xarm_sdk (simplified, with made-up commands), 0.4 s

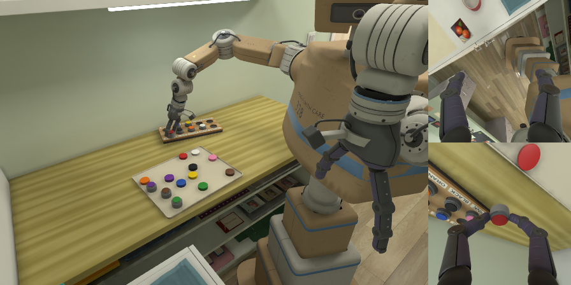R 496 -449 94, 29 -17 -94, 51 86 0, 31, tips 0 -24 146, 0 24 146. L 225 341 370, 0 0 -100, 0 -100 0, 126, tips 0 75 146, 0 -74 147. Base. Camera 465 595 661, -13 -84 -52, -98 17 -3
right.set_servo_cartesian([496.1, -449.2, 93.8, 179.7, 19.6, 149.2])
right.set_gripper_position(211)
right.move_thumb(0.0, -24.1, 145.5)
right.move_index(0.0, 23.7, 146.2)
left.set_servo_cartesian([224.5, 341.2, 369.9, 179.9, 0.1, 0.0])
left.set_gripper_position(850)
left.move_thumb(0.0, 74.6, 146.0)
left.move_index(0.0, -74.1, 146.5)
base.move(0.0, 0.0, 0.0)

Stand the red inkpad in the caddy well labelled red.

right.set_servo_cartesian([512.0, -551.9, 89.9, 180.2, 20.1, 149.4])
right.set_gripper_position(112)
right.move_thumb(0.0, -7.1, 139.8)
right.move_index(0.0, -1.4, 137.1)
left.set_servo_cartesian([224.5, 341.2, 369.8, 180.0, 0.0, 0.0])
